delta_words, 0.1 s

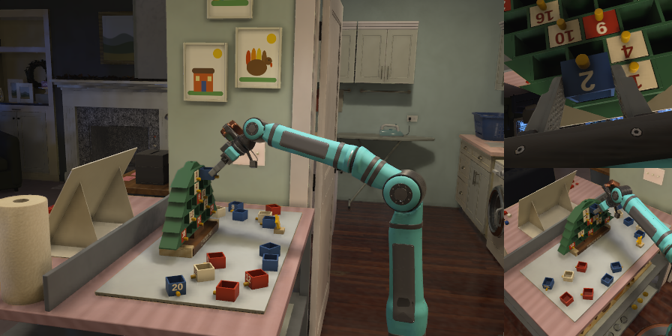R -133 359 1778, -69 71 14, -20 0 -98, 50. Base. Camera 638, 0 19 98, 100 -2 0

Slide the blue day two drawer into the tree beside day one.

R left 19 away 4 tipaway 0 close 6 B500500500
